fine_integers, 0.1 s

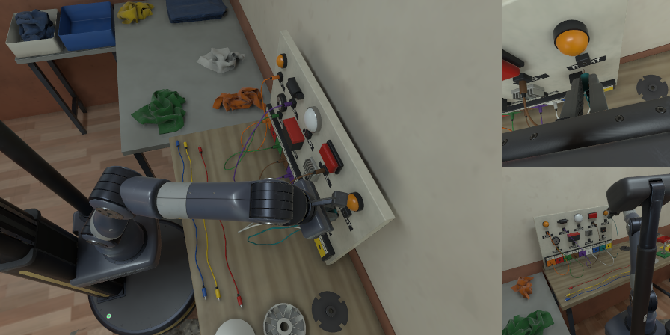R 655 -221 339, 71 2 -71, 1 -100 -2, 11. Base. Camera 394 -395 925, 17 49 -86, 96 -27 4
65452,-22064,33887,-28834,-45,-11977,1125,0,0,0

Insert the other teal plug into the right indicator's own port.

66026,-22047,32122,-28831,-46,-11991,26,10,2,0
